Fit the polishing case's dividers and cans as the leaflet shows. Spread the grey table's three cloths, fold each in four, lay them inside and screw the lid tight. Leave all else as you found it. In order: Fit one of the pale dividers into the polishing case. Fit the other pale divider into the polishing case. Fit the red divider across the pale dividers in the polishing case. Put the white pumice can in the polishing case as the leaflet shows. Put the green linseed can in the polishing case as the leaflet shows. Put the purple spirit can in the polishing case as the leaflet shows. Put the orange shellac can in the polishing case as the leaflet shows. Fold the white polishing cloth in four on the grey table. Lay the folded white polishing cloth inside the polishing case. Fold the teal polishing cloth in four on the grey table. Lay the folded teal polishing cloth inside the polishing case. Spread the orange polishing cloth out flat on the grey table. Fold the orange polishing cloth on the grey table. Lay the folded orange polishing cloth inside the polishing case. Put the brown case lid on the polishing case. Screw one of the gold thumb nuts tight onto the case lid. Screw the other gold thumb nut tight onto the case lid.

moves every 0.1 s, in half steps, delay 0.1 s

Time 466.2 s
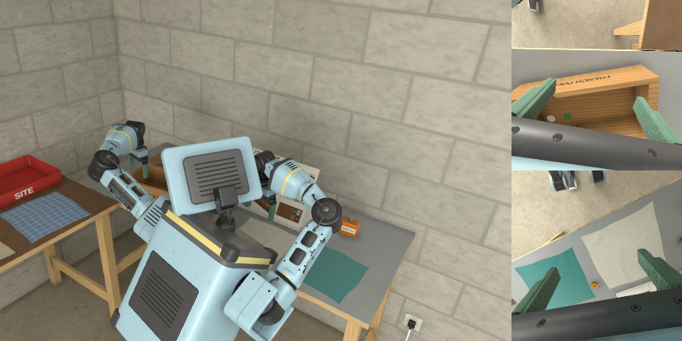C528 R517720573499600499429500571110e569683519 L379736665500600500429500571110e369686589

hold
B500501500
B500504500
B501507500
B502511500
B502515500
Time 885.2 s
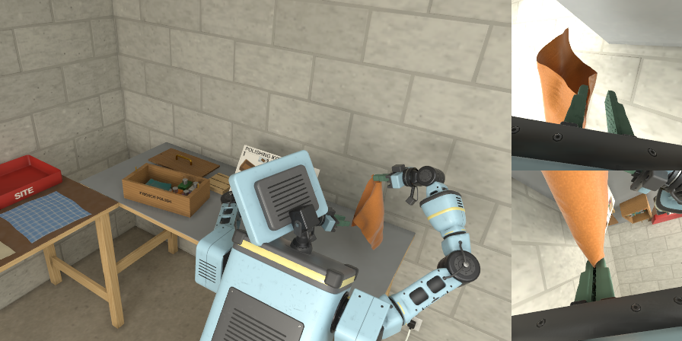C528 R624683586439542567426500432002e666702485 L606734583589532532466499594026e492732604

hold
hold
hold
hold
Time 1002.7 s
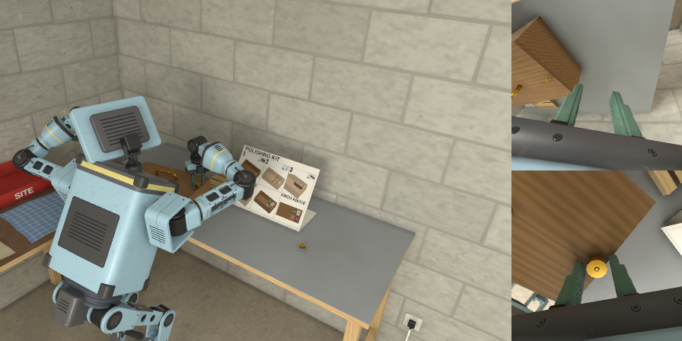C528 R445753673499600500587501550035e501718622 L327731718543587524451500587039e253728667

hold
R500500500500500500465
hold
hold
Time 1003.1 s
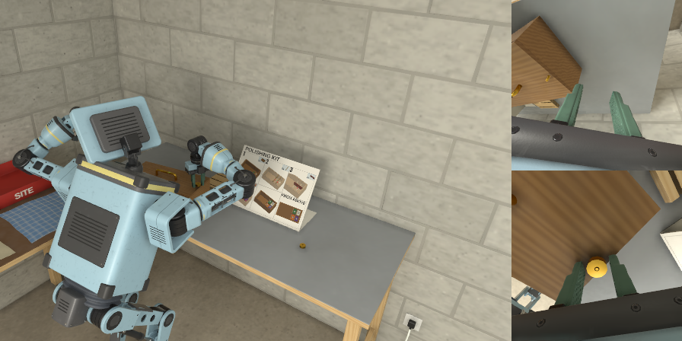C528 R445753673499600500586501551026e501718622 L327731718543587524451500587039e253728667

hold
hold
hold
R500500500500530500500
R500500500500560500500e500486496
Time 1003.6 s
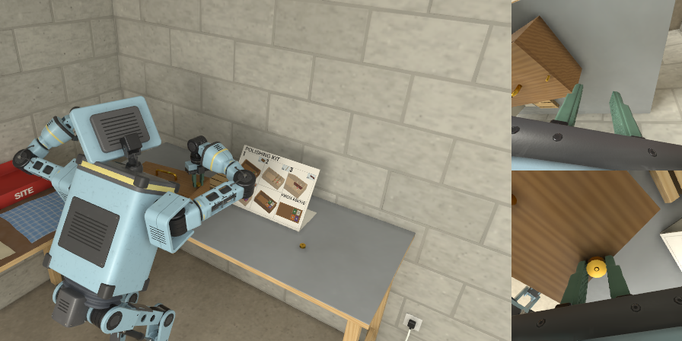C528 R445753673499600500593501537025e501717622 L327731718543587524451500587039e253728667

R500500500500568500500e500466490
R500500500500562500500
R500500500500540500500
hold
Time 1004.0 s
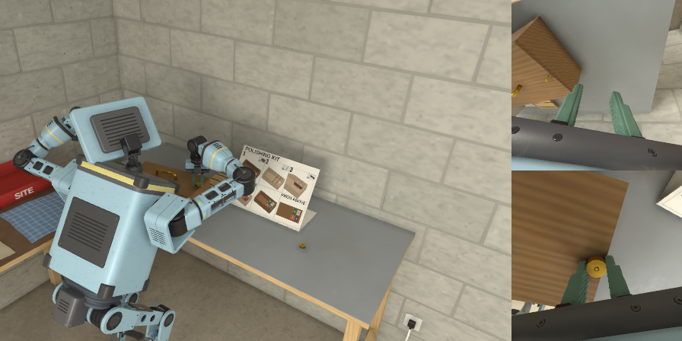C528 R445753673499600500600501502025e501713620 L327731718543587524451500587039e253729667

R500500500500502500500
hold
R500500500500506500500
R500500500500538500500e500488496
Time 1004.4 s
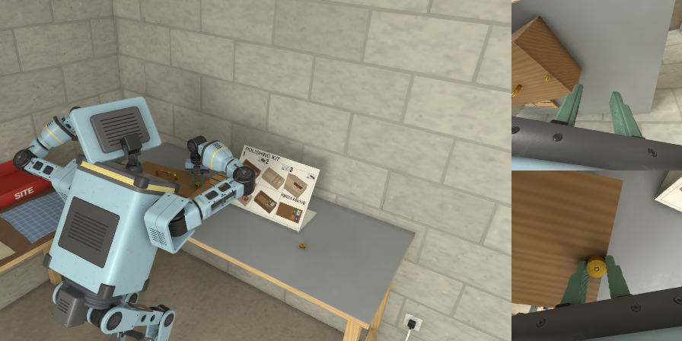C528 R445753673499600500600501499025e501713620 L327731718543587524451500587039e253729667

R500500500500572500500
R500500500500588502500
R500500500500592502500e500484494
R500500500500592502500
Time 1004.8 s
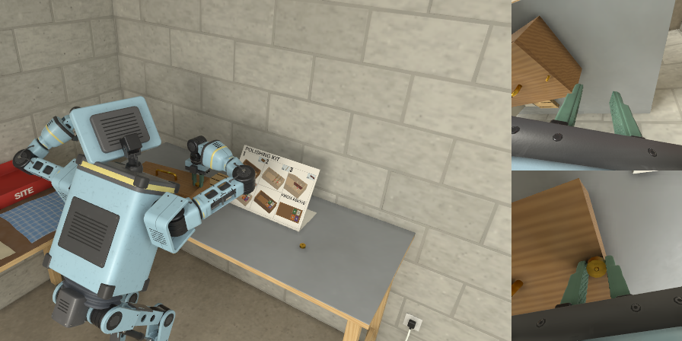C528 R445753673499600500581501441025e501710619 L327731718543587524451500587039e253728667

R500500500500590500500
R500500500500592500500e498486496
R500500500500592502500
R500500500500592502500e498482494
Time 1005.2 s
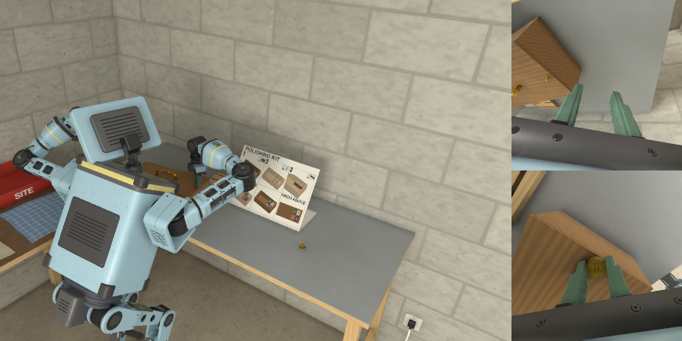C528 R445753673499600500525500403025e501707618 L327731718543587524451500587039e253728667

R500500500500592502500
R500500500500592500500
R500500500500592500500e496480494
R500500500500590502500
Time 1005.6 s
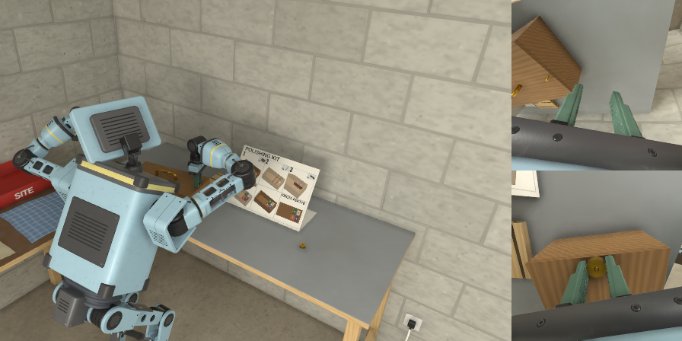C528 R445753673499600500456500410025e500703617 L327731718543587524451500587039e253728667

R500500498500590502500
R500500498500592500500e494478494
R500500498498586500500
R500498500498554500500
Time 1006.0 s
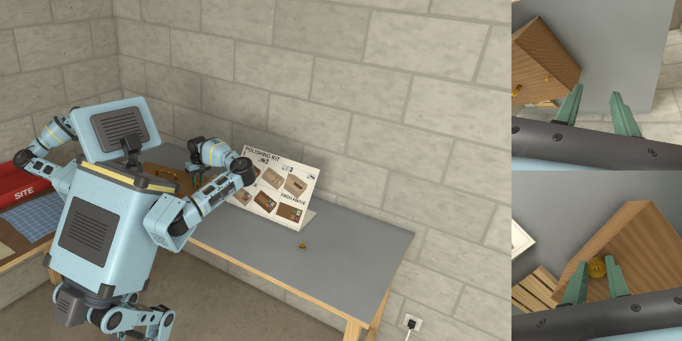C528 R446754673499600501409500458024e499699616 L327731718543587524451500587039e253728667

hold
hold
hold
R500498500500500502500
R500498500500504502500
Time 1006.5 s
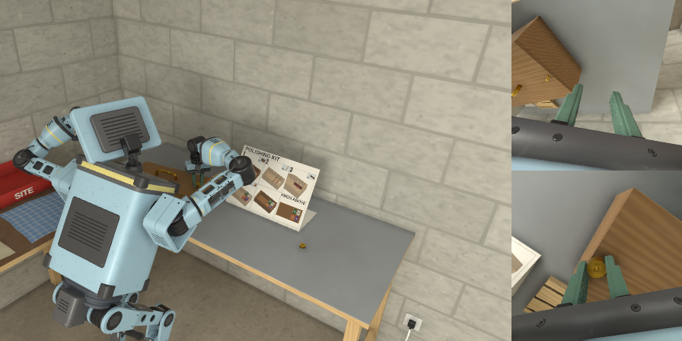C528 R446754673499600500406499465024e499699616 L327731718543587524451500587039e253728667

R500498500500528502500
R500498500500556502500e496486496
R500498500500568502500
R500498500500568502500
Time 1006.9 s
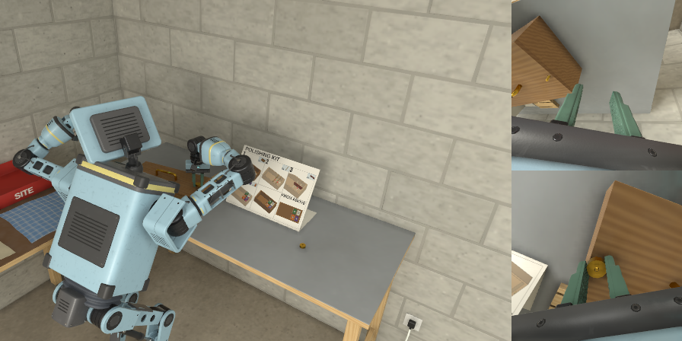C528 R446754673499600501400499499024e499696615 L327731718543587524451500587039e253728667

R500498500500568502500e494484496
R500498500500568502500
R500498500500568502500e492480494
R500498500500568502500
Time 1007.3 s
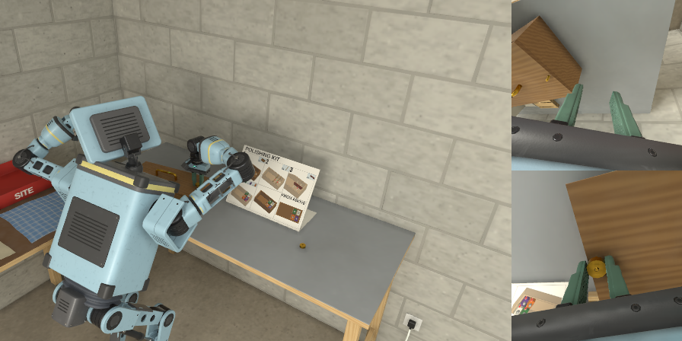C528 R446754673500600501412500548024e497692614 L327731718543587524451500587039e253728667

R500498500500570502500e500498498
R500498500500570502500
R500498500500568502500
R500498500500568502500e500498498
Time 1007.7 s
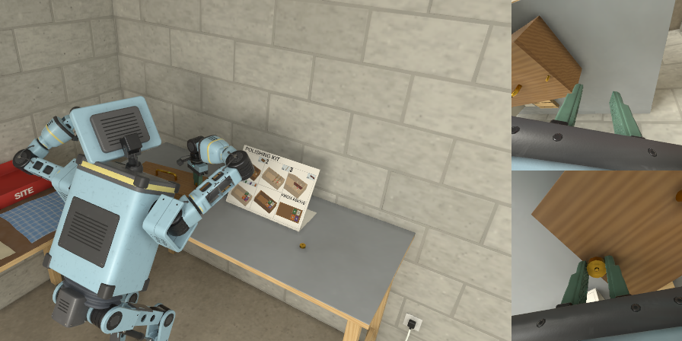C528 R446754673500600500449500586024e496691614 L327731718543587524451500587039e253728667

R500498500500568502500e508512500
R500498500500568502500
R500498500500568502500
R500498500500568502500
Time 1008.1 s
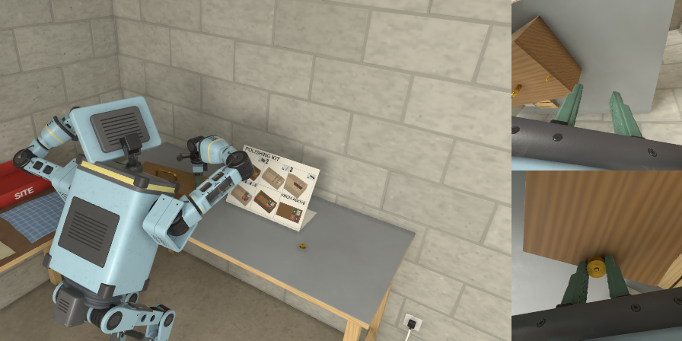C528 R446754673499600500505500600024e496692614 L327731718543587524451500587039e253728667

R500498500500570502500
R500498500500564500500
R500498500500540500500
hold
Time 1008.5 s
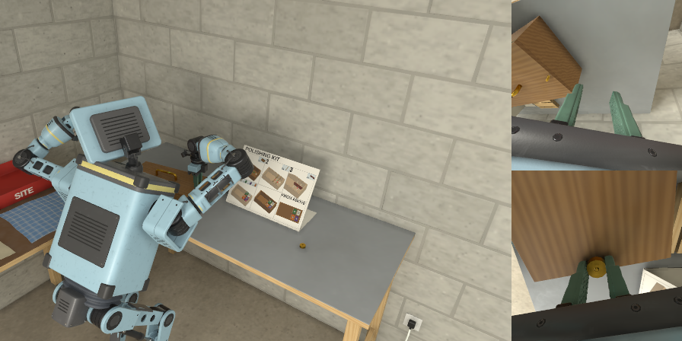C528 R446754673499600500541501591024e496689614 L327731718543587524451500587039e253728667

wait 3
R500496498
hold
hold
R500496498500500500511
hold
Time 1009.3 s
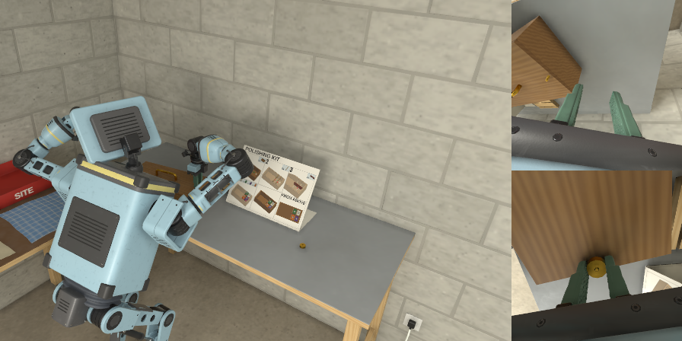C528 R446753673499600500541500591029e496689614 L327731718543587524451500587039e253728667

hold
hold
hold
hold
R500500500500476500500e500500500
